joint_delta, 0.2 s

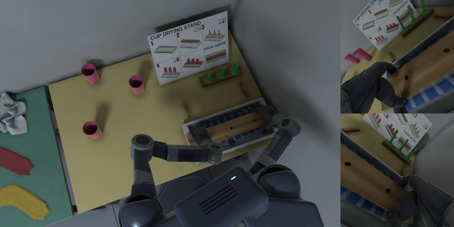R joints 44 10 4 93 30 -81 -55, 408 -415 856, 0 0 -100, 99 14 0, 74, tips 16 4 125, 24 93 126, 7 93 126, -10 43 56, -22 41 51. L joints -9 53 -99 86 18 -94 112, 363 -98 856, 0 0 -100, -99 -14 0, 75, tips 15 -3 125, 23 -92 126, 6 -93 125, -10 -43 56, -22 -42 51. Torso joints 660. Base. Camera 107 113 2173, 30 -6 -95, -20 -98 0

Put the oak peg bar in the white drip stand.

R501500501497502503497486t500508500i500497500m500495500r500500500l501500500 L499499500497500503499486t500494500i500504500m500503500r500500500l501501501 B500500500
